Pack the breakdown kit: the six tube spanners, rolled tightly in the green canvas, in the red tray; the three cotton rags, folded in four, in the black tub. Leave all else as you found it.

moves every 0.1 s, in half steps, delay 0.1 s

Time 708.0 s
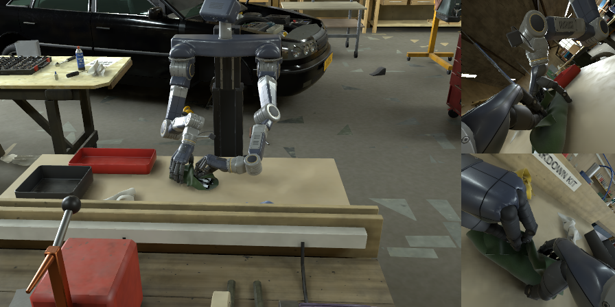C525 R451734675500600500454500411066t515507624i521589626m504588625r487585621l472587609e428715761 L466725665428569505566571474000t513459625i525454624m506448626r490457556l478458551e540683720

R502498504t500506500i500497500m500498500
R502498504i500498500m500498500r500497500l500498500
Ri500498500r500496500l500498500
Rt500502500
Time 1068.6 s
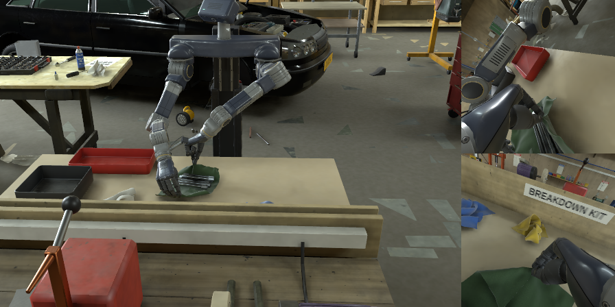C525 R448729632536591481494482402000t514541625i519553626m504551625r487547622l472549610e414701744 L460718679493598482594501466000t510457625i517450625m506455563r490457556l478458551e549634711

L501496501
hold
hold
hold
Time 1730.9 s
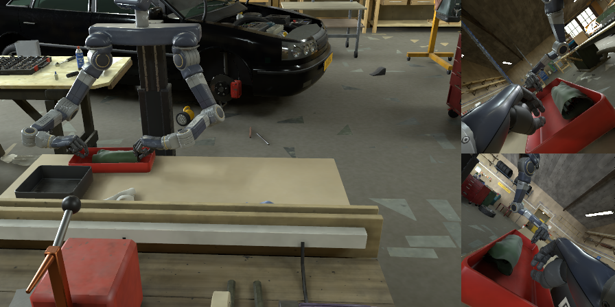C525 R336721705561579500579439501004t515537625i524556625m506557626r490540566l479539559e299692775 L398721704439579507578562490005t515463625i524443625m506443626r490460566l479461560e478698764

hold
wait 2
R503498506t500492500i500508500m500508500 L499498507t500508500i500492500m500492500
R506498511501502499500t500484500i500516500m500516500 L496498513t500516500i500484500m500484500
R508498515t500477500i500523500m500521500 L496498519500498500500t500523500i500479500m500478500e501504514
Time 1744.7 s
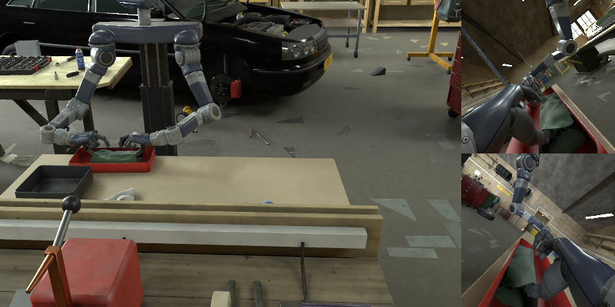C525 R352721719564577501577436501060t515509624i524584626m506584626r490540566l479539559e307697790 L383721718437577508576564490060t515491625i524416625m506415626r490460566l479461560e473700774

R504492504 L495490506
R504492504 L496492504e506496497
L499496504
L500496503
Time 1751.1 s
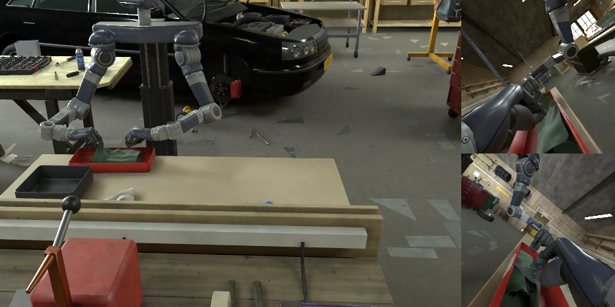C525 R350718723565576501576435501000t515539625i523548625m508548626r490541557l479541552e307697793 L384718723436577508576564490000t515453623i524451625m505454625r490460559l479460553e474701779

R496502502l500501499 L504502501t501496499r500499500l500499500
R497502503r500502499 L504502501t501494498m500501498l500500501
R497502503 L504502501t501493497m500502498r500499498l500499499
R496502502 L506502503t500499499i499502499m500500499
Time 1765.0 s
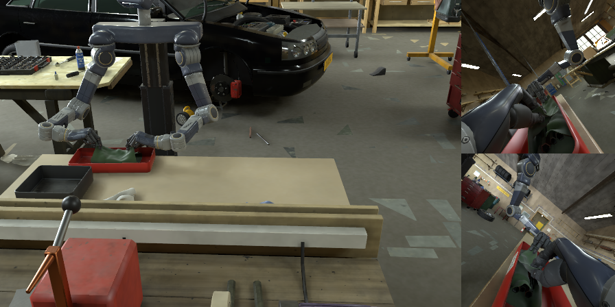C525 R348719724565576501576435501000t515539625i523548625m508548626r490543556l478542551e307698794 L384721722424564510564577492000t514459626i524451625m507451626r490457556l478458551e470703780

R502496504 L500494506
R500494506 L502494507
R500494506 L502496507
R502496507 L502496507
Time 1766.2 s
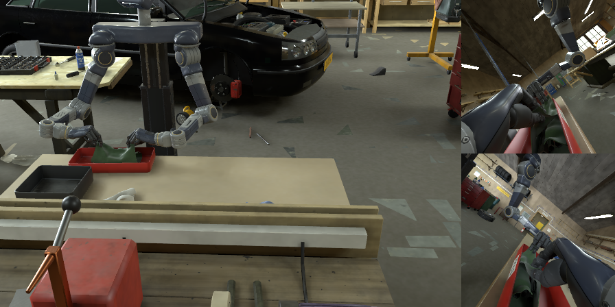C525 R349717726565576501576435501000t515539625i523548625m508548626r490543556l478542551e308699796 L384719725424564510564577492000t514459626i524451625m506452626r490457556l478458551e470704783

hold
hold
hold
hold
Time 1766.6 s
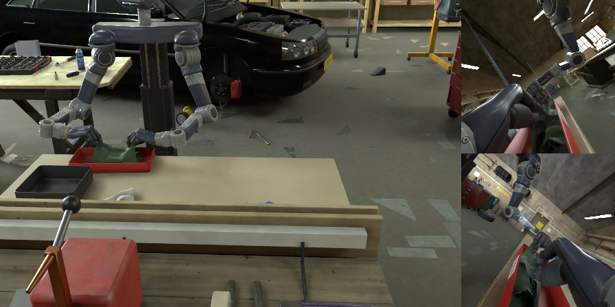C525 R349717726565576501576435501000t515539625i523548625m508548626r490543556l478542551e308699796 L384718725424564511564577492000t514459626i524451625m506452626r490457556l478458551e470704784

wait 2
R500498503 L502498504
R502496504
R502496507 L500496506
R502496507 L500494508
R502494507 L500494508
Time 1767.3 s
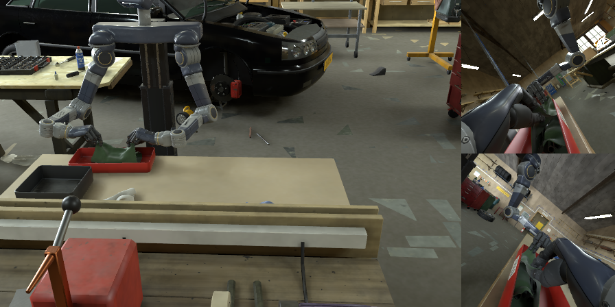C525 R349717727564576501576436501000t515539625i523548625m508548626r490543556l478542551e309699797 L384718726424564511564577492000t514459626i524451625m506452626r490457556l478458551e470704785

R502494507 L502494507
R502494507e496496504 L503494506e506498503
R502494507 L502494507e506498503
R500494506 L502494507
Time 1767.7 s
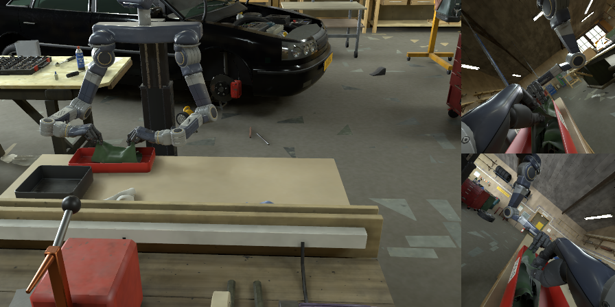C525 R349716728564576501576436501000t515539625i523548625m508548626r490543556l478542551e308699798 L384717727424564510564577492000t514459626i524451625m506452626r490457556l478458551e470704786

R502496507 L502496507
R502496507 L502496507
R502496507 L502494507
R500496506
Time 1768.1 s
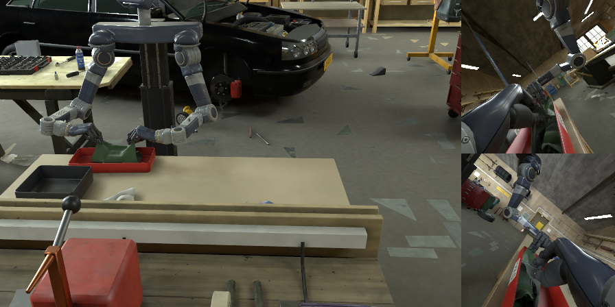C525 R349715729564576501576435501000t515539625i523548625m508548626r490543556l478542551e309699798 L384716728424564510564577492000t514459626i524451625m506452626r490457556l478458551e470705787

R500496506 L502498504
L502498504
hold
L500498503
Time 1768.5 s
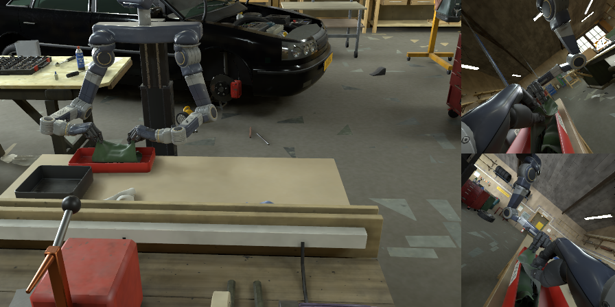C525 R349715729565576501576435501000t515539625i523548625m508548626r490543556l478542551e309699799 L385716729424564511564577492000t514459626i524451625m506452626r490457556l478458551e469705787

hold
hold
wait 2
R502496504 L502496504
R502494504 L502494504
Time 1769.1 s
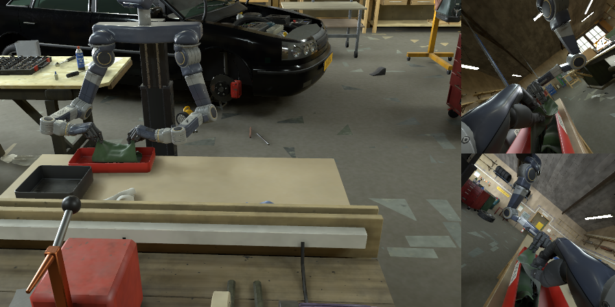C525 R349715729565576501576435501000t515539625i523548625m508548626r490543556l478542551e309699799 L384716729424564511564577492000t514459626i524451625m506452626r490457556l478458551e469705787

R500494506 L502494504
R500494506 L502494504
R502494507 L500494506
R503492506 L500494506
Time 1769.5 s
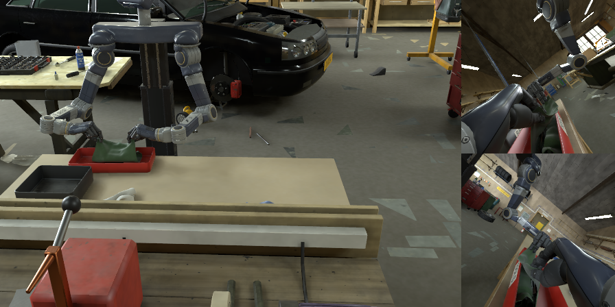C525 R349713730565576501576435501000t515539625i523548625m508548626r490543556l478542551e309700799 L384714729424564511564577492000t514459626i524451625m506452626r490457556l478458551e469705788

R502492504 L503494506
R500494506 L503494506
R500494506
R500494506 L500496506
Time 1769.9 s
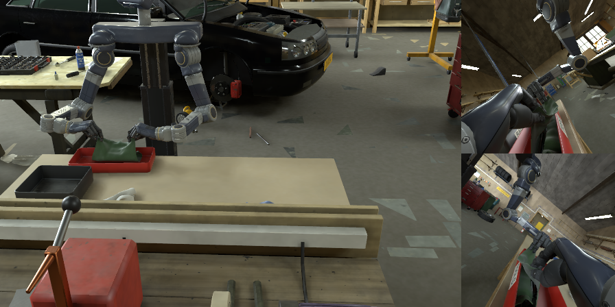C525 R349712731565576501576435501000t515539625i523548625m508548626r490543556l478542551e310700800 L385714730424564510564577492000t514459626i524451625m506452626r490457556l478458551e469705789

R500494506 L500494506
R502494504
R502496504
hold
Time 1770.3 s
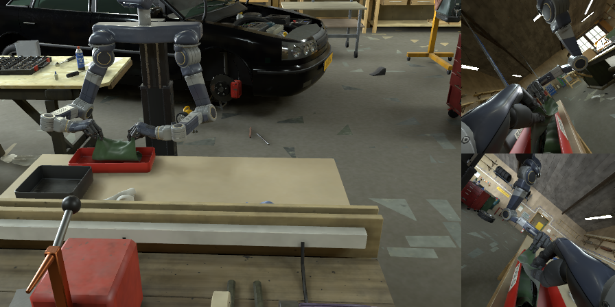C525 R349711731565576501576435501000t515539625i523548625m508548626r490543556l478542551e310700800 L385713730424564510564577492000t514459626i524451625m506452626r490457556l478458551e469705789

hold
hold
hold
hold
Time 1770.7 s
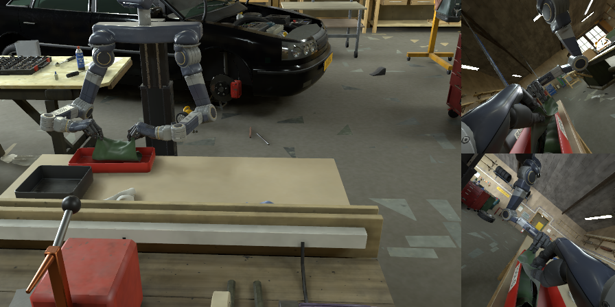C525 R349711732565576501576435501000t515539625i523548625m508548626r490543556l478542551e310700800 L384713730424564511564577492000t514459626i524451625m506452626r490457556l478458551e469705789

hold
hold
hold
hold
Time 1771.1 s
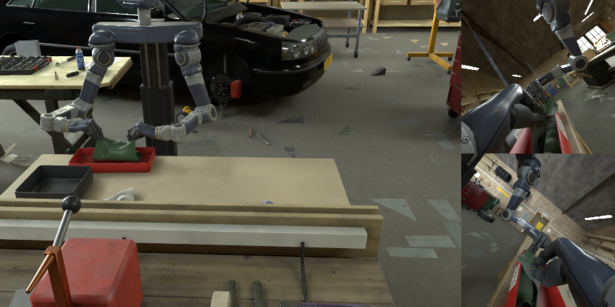C525 R349711732565576501576435501000t515539625i523548625m508548626r490543556l478542551e310700800 L384713730424564511564577492000t514459626i524451625m506452626r490457556l478458551e469705789

hold
hold
hold
hold
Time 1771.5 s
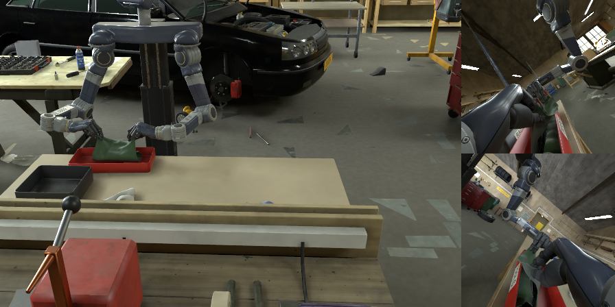C525 R349711732565576501576435501000t515539625i523548625m508548626r490543556l478542551e310700800 L385713730424564511564577492000t514459626i524451625m506452626r490457556l478458551e469705789

L502496504
R502496504 L502494504
R502494504 L502494504
R502494504 L502494504
R502494504 L500494506
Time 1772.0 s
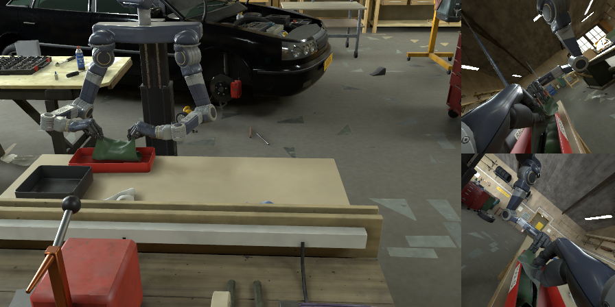C525 R349711732564576501576435501000t515539625i523548625m508548626r490543556l478542551e310700801 L385712731424564510564577492000t514459626i524451625m506452626r490457556l478458551e468705790

R500494506 L500494506
R500494506 L503494506
R502494504 L503494506
R502492504 L502494504
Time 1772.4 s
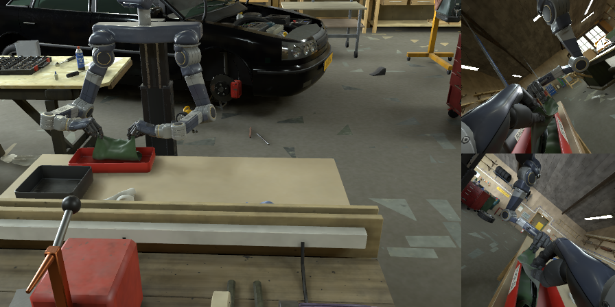C525 R349710732565576501576435501000t515539625i523548625m508548626r490543556l478542551e310700801 L385711731424564510564577492000t514459626i524451625m506452626r490457556l478458551e468706790

L502494504
R502494504 L502494504
R502494504 L500494506
hold
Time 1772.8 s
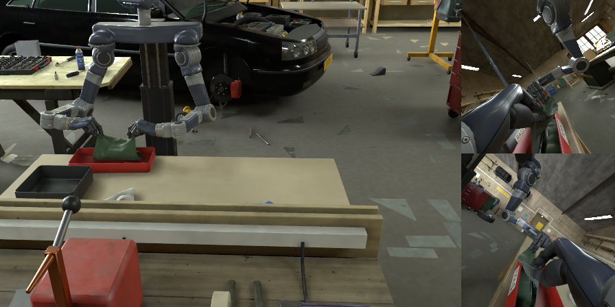C525 R349709733564576501576436501000t515539625i523548625m508548626r490543556l478542551e310700801 L385710732424564510564577492000t514459626i524451625m506452626r490457556l478458551e468706791

R500496503
hold
hold
hold
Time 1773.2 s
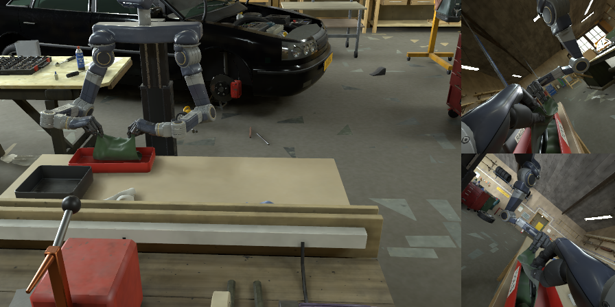C525 R349708733565576501576435501000t515539625i523548625m508548626r490543556l478542551e310700801 L385710732424564511564577492000t514459626i524451625m506452626r490457556l478458551e468706791

hold
hold
hold
hold
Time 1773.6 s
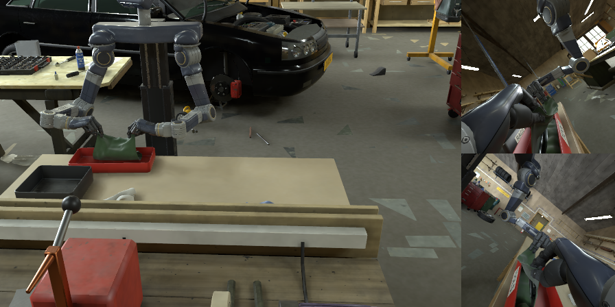C525 R349708733565576501576435501000t515539625i523548625m508548626r490543556l478542551e310700801 L385710732424564511564577492000t514459626i524451625m506452626r490457556l478458551e468706791

hold
hold
hold
hold
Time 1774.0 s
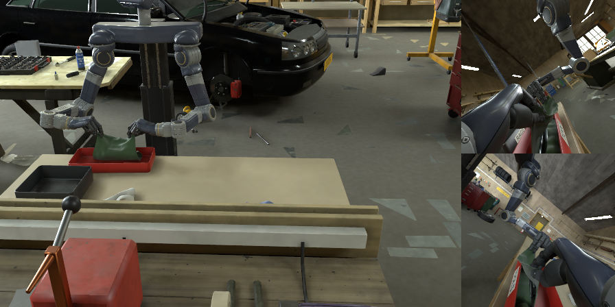C525 R349708733565576501576435501000t515539625i523548625m508548626r490543556l478542551e310700801 L385710732424564511564577492000t514459626i524451625m506452626r490457556l478458551e468706791

hold
R502500504 L502498504
R502502507 L502498507
R502502507 L502500507
R502500507 L502502507
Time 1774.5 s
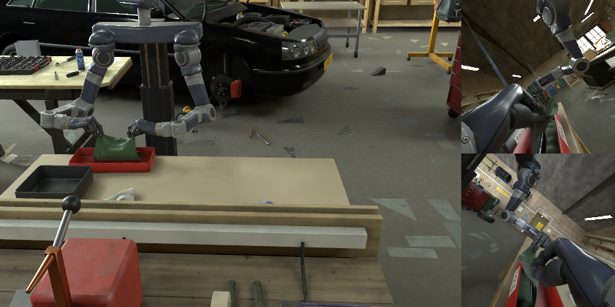C525 R349709734565576501576435501000t515539625i523548625m508548626r490543556l478542551e311701802 L385710733424564511564577492000t514459626i524451625m506452626r490457556l478458551e467706792

R502500507e495498506 L502502507
R502502507e489494509 L502502507
R500502508e489494509 L500502508
R500502508e493496507 L500502508
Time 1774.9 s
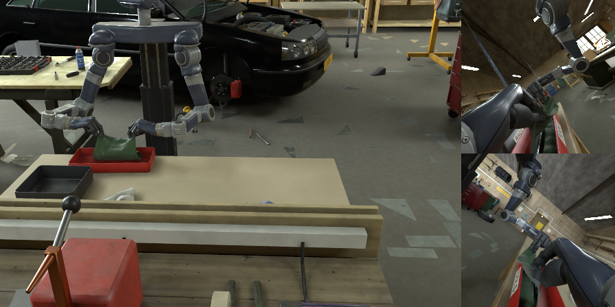C525 R349709735564576501576436501000t515539625i523548625m508548626r490543556l478542551e309700803 L385710734424564510564577492000t514459626i524451625m506452626r490457556l478458551e466706794

R502502507e497500506 L502502510
R502502507 L503502508
R502502507 L502502507
R502502507 L502502507
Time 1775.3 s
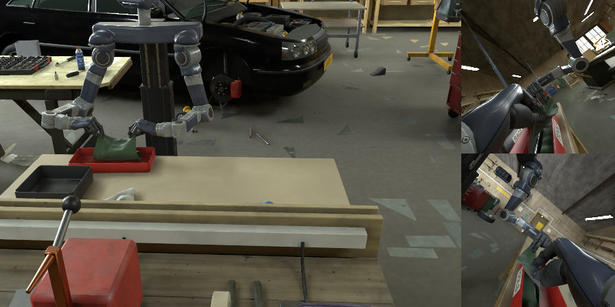C525 R349710736565576501576435501000t515539625i523548625m508548626r490543556l478542551e310700805 L385711735424564510564577492000t514459626i524451625m506452626r490457556l478458551e464707795

R500502508 L500502508
R500502508e493496507 L500502508
R502502507e488492510 L503502508
R502500507e490494507 L503500508
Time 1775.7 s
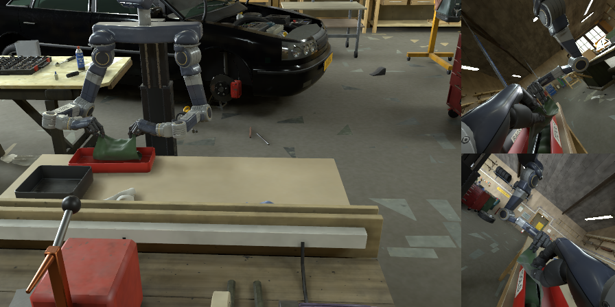C525 R349711737565576501576435501000t515539625i523548625m508548626r490543556l478542551e309700806 L385712736424564510564577492000t514459626i524451625m506452626r490457556l478458551e462707797

R502500507e495498506 L500500506
L502500504
hold
hold
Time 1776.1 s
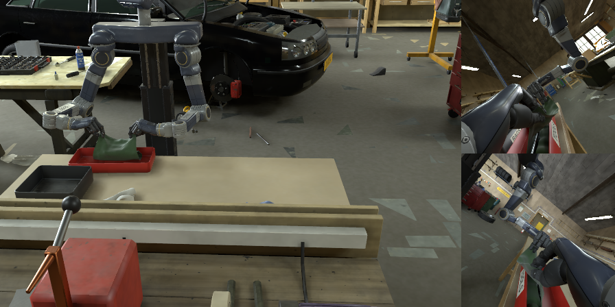C525 R349711738565576501576435501000t515539625i523548625m508548626r490543556l478542551e308700807 L385712737424564510564577492000t514459626i524451625m506452626r490457556l478458551e461708798

hold
hold
hold
hold
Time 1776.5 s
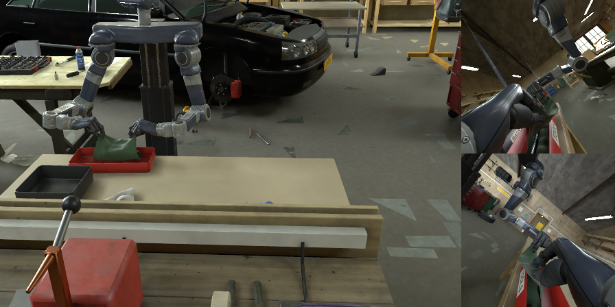C525 R349711738565576501576435501000t515539625i523548625m508548626r490543556l478542551e308699807 L385712737424564511564577492000t514459626i524451625m506452626r490457556l478458551e461708798

hold
hold
hold
R500500503 L502500504
R502502504 L502502504
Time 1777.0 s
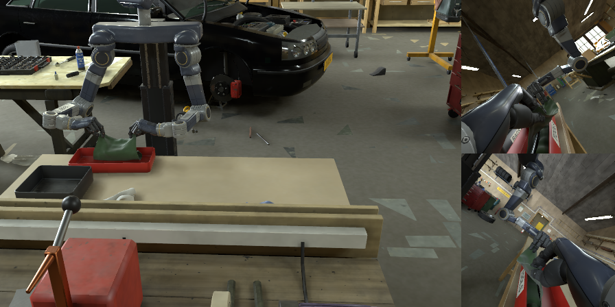C525 R349711738565576501576435501000t515539625i523548625m508548626r490543556l478542551e308699807 L385712737424564511564577492000t514459626i524451625m506452626r490457556l478458551e461708798

R502504507 L500502506
R502504507 L502504507
R502502507 L502504507
R502502507 L502504507
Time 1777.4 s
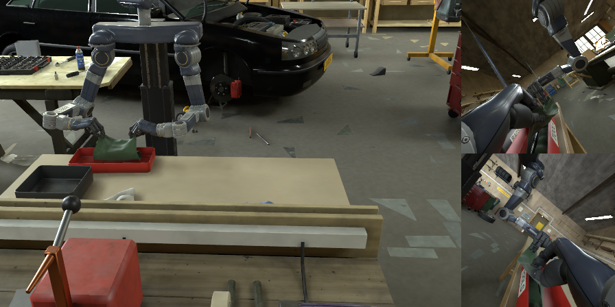C525 R349712739565576501576435501000t515539625i523548625m508548626r490543556l478542551e309700808 L385713738424564510564577492000t514459626i524451625m506452626r490457556l478458551e460708800

R503504506 L502502507
R503504506 L502502507
R500504506 L502504507
R500504506 L502504507
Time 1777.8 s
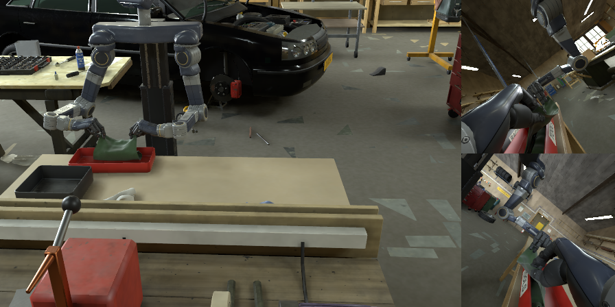C525 R350713740565576501576435501000t515539625i523548625m508548626r490543556l478542551e310701809 L385714739424564510563577492000t514459626i524451625m506452626r490457556l478458551e457708801

R502504507 L500504506
R502504507e493496507 L500502506
R502504507e486492509 L502504507
R500504506e488494508 L502504507
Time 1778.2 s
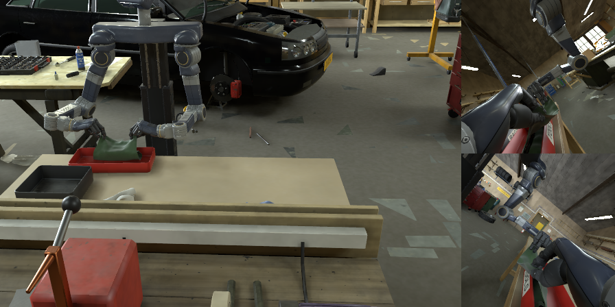C525 R350714741564576501576436501000t515539625i523548625m508548626r490543556l478542551e309700810 L385715740424564511564577492000t514459626i524451625m506452626r490457556l478458551e455708803

R502502507e495498506 L502504507
R502504507 L502502507
L502502507
R502502504 L503502506
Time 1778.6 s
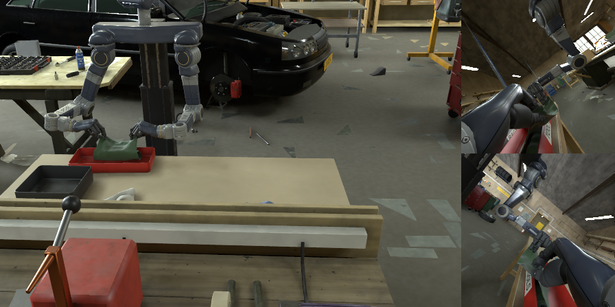C525 R350715741565576501576435501000t515539625i523548625m508548626r490543556l478542551e309700811 L385716741424564510564577492000t514459626i524451625m506452626r490457556l478458551e451709804

R502502504 L503502506
R502502504
R502500504
L500500503
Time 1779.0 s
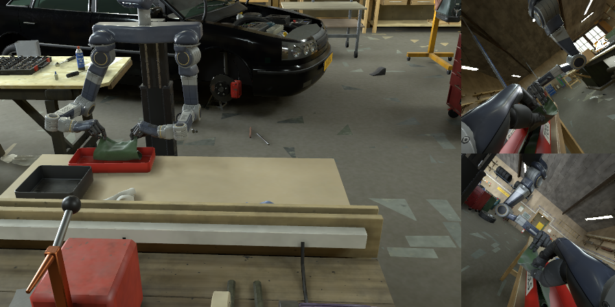C525 R350716742565576501576435501000t515539625i523548625m508548626r490543556l478542551e309700811 L385716741424564510564577492000t514459626i524451625m506452626r490457556l478458551e450709805

hold
hold
hold
R500500503 L503500503
R502502504 L503502503
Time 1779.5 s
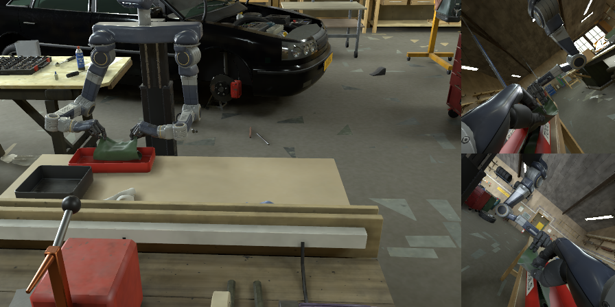C525 R350716742565576501576435501000t515539625i523548625m508548626r490543556l478542551e310700811 L385716741424564511564577492000t514459626i524451625m506452626r490457556l478458551e450709805

R502504504 L502504504
R502504504 L502504504
R502506504 L502504504
R502506504 L502506504
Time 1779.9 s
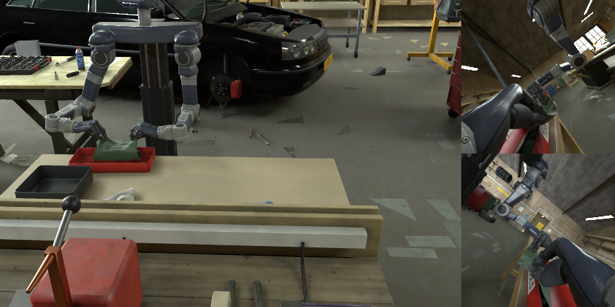C525 R350717743565576501576435501000t515539625i523548625m508548626r490543556l478542551e310700812 L385717742424564510564577492000t514459626i524451625m506452626r490457556l478458551e448709805

R502506504 L502506504
R502506504 L502504504
R502504504 L502504504
R502504504 L502506504
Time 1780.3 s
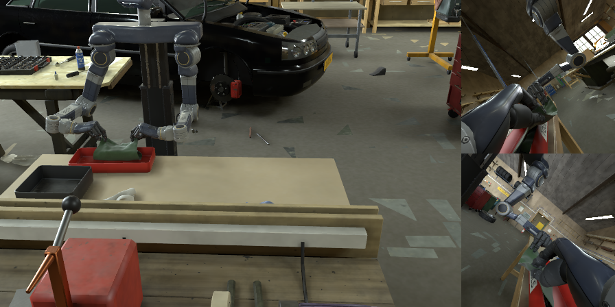C525 R350718743565576501576435501000t515539625i523548625m508548626r490543556l478542551e311701812 L385719742424564510564577492000t514459626i524451625m506452626r490457556l478458551e447708806

R502506504 L502506504
L502504504
R501502501
R501502501 L503502503
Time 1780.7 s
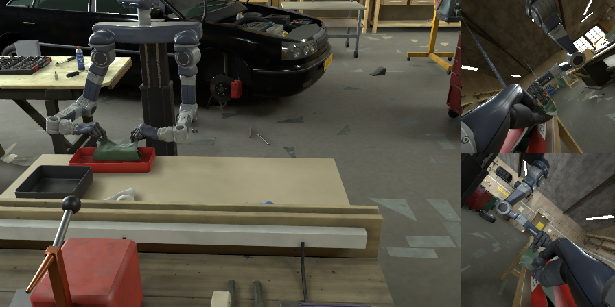C525 R350720743565576501576435501000t515539625i523548625m508548626r490543556l478542551e311701812 L385720742424564510564577492000t514459626i524451625m506452626r490457556l478458551e446708806

hold
hold
L500498503
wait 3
R502498504
L502500504
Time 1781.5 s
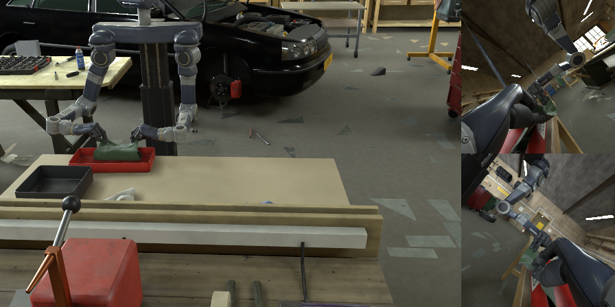C525 R350720743565576501576435501000t515539625i523548625m508548626r490543556l478542551e311701812 L385720742424564510564577492000t514459626i524451625m506452626r490457556l478458551e445708806

R502500504 L503500506e479498505
R502500507 L502500507e478496504
Le487498505
R502500504 L500500506
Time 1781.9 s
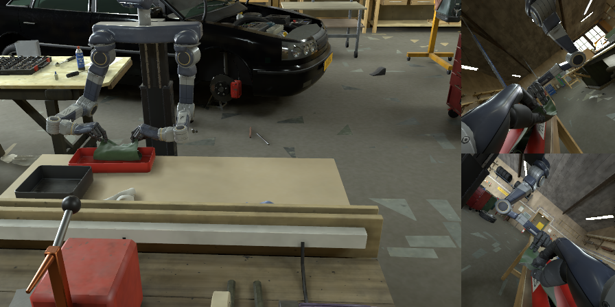C525 R350720744565576501576435501000t515539625i523548625m508548626r490543556l478542551e312701813 L385720743424564510564577492000t514459626i524451625m506452626r490457556l478458551e441708807

R502500504
L502500504
hold
L502498504
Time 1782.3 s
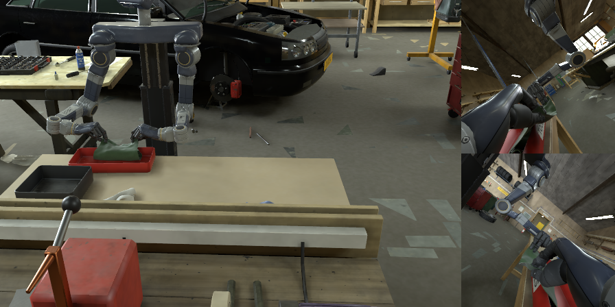C525 R350720744565576501576435501000t515539625i523548625m508548626r490543556l478542551e312701813 L385720744424564510564577492000t514459626i524451625m506452626r490457556l478458551e441708808

hold
hold
hold
hold
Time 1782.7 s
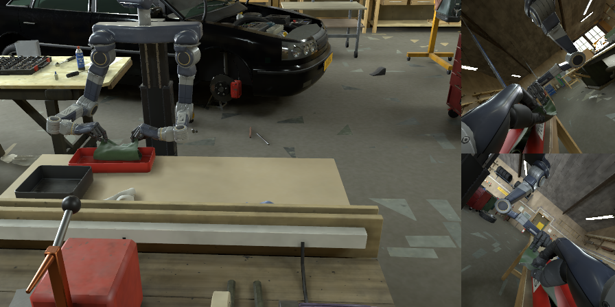C525 R350720744565576501576435501000t515539625i523548625m508548626r490543556l478542551e312701813 L385720744424564510564577492000t514459626i524451625m506452626r490457556l478458551e440708808

hold
Rt503523490i498492496m497490493r499500501
Rt501505497i500507501m499505498r499500503l501498502
Rt500485500i502522502m499524501r500498508l501498506
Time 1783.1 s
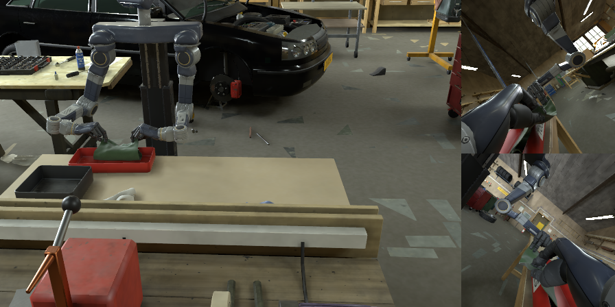C525 R350720744565576501576435501000t516540624i524550625m508550625r490543557l478541551e312701813 L385720744424564510564577492000t514459626i524451625m506452626r490457556l478458551e440708808

Rt499477500i500526500m499526500r500499506l500499505
Rt499476501i500520500m498522500r500499503l500499503
Rt500488500i499511499m499509499r500500502l500500502
Rt500497500i499504500r500500502
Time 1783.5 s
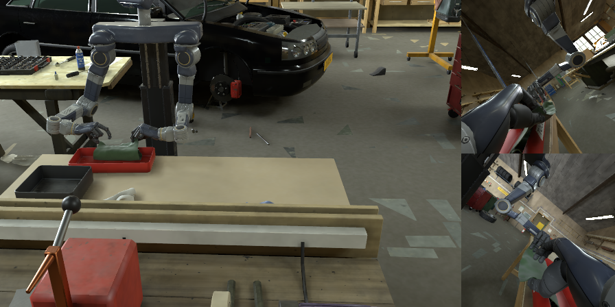C525 R350720744565576501576435501045t515516624i524576626m506577625r490541564l478539557e312701813 L385720744424564510564577492000t514459626i524451625m506452626r490457556l478458551e440708808

Rr500500502l500500502
hold
Rr500499501
R502498504r500499501l501500501
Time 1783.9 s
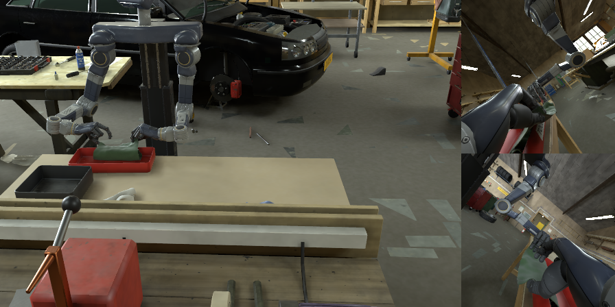C525 R350720744565576501576435501045t515517624i524577626m506577625r490541565l478539559e312701813 L385720744424564510564577492000t514459626i524451625m506452626r490457556l478458551e440708808

hold
hold
R501496501
hold
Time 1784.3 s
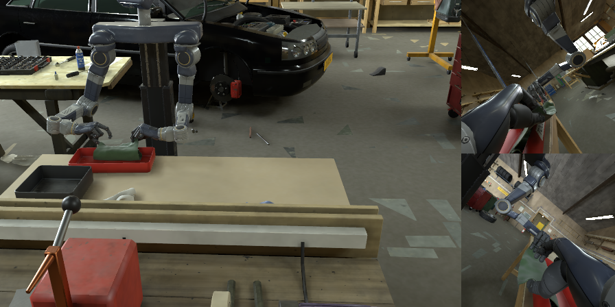C525 R350720745565576501576435501045t515517624i524577626m506577625r490540566l479539559e313701814 L385720744424564510564577492000t514459626i524451625m506452626r490457556l478458551e440708808

hold
R500496503499502501500
hold
hold
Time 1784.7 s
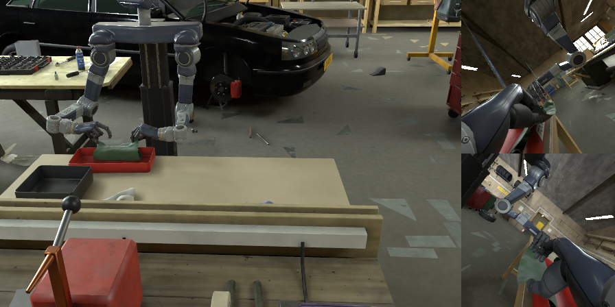C525 R349719745564577500577436500045t515517624i524577626m506577625r490540566l479539559e313701814 L385720744424564510564577492000t514459626i524451625m506452626r490457556l478458551e440708808

R503498503
hold
hold
hold
hold
hold
R501498501
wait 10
R494498503
